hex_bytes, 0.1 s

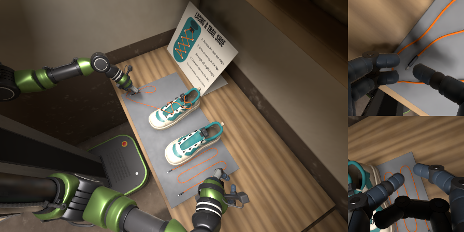R 169 550 19, 58 75 31, 24 21 -95, 0, tips 0 -11 146, 12 18 147, -12 -21 98. L -239 756 499, 6 98 19, 87 4 -49, 14, tips 0 16 130, 12 -15 130, -12 -15 130. Base. Camera 800, 0 91 41, 100 0 0

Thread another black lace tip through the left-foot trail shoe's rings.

7F580780A80D7FE818FFF8008008008008008008008008007DC8048047EB7B57C9E1F800800800800800800800800800800800800
